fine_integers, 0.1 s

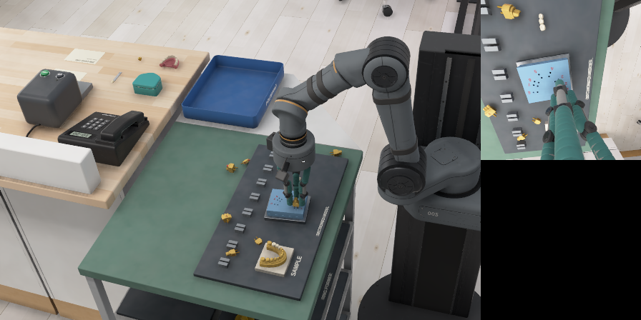R 195 -358 72, -1 -1 -100, -64 76 0, 19. Base. Camera 1315 -8 1255, -69 -30 -66, -33 94 -9
19452,-35845,7220,10738,-29392,17,1935,0,0,0

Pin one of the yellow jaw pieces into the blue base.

19452,-35845,6920,10723,-29403,21,1312,-13,-1,0
